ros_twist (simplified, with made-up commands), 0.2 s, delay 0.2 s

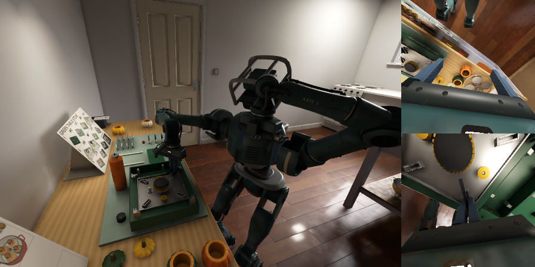R 404 -162 121, 0 0 -100, 38 -93 0, 4. L 308 171 327, 0 0 -100, 0 100 0, 110. Base. Camera 777 419 618, -62 -67 -42, -74 67 2

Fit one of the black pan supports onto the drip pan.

right_twist: {linear: {x: 0.000, y: 0.000, z: 0.000}, angular: {x: 0.00, y: 0.00, z: 0.00}}
right_gripper: {position: 0.014}
left_twist: {linear: {x: 0.000, y: 0.000, z: 0.000}, angular: {x: 0.00, y: 0.00, z: 0.00}}
left_gripper: {position: 0.110}
cmd_vel: {linear: {x: 0.000, y: 0.000}, angular: {z: 0.00}}
